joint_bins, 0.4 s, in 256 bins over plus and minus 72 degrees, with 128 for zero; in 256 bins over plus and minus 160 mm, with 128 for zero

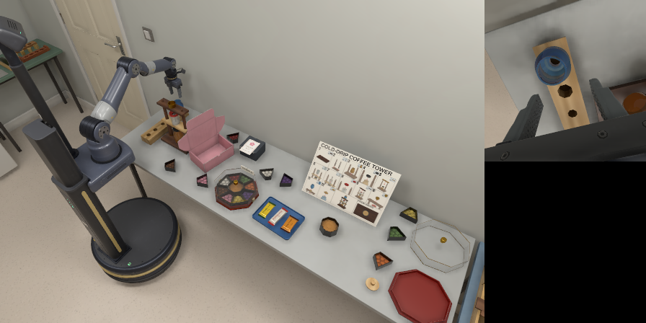R joints -8 68 42 0 70 8, 686 90 206, 0 -1 -100, 0 -100 1, 65. Torso joints 573. Base. Camera -495 -1353 1476, 54 42 -73, 58 -81 -4

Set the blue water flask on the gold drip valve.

126 133 122 128 129 130 150 128 128 128 128
